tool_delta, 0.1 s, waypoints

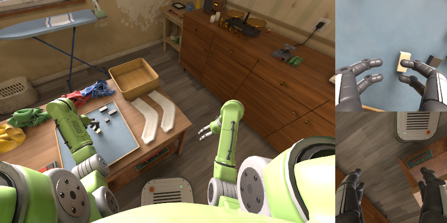R 260 670 277, 0 100 0, -100 0 -8, 126, tips 18 -74 147, 18 74 147, -18 74 147, -18 -74 147. L -459 697 307, 0 100 0, 55 0 84, 34, tips 18 25 130, 18 -25 131, -18 -25 131, -18 25 130. Base. Camera 741, 0 84 55, 100 0 0

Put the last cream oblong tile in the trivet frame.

R500500500500500500500 L502529510499501514501t500499500i500499500m500500501r500499501 B500500499
